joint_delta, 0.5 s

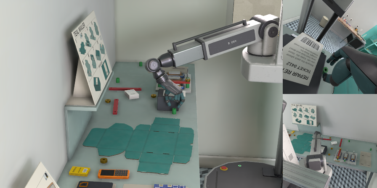R joints -28 76 134 21 -107 -145, 464 275 51, 0 0 -100, -99 11 0, 34, tips 15 23 122, 24 72 123, 6 72 123, -9 31 79, -18 33 70. Torso joints 697. Base. Camera 229 2392 941, 17 -91 -37, -98 -19 0

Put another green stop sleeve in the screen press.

R500479506495519488499t500500500i500500500r500500499l501500500 B500500500
